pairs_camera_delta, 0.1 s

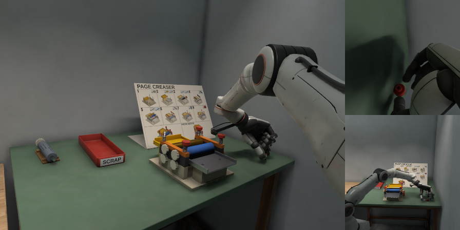R 403 177 906, 51 83 -23, 56 -11 82, 21, tips 24 37 155, 24 96 157, 9 62 105, -14 57 94, -30 55 84. Base. Camera 335, 8 -98 -20

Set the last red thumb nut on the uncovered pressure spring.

position x=+1 y=-1 z=+0 rotation rx=+5.4 ry=-1.1 rz=+7.5 grip=+1 thumb thumb_x=+0 thumb_y=-1 thumb_z=+0 index index_x=+0 index_y=+0 index_z=+0 middle middle_x=+0 middle_y=+0 middle_z=+0 ring ring_x=+0 ring_y=+0 ring_z=+0 little little_x=+0 little_y=+0 little_z=+0 | base forward=+0 left=+0 turn_left=+0.0
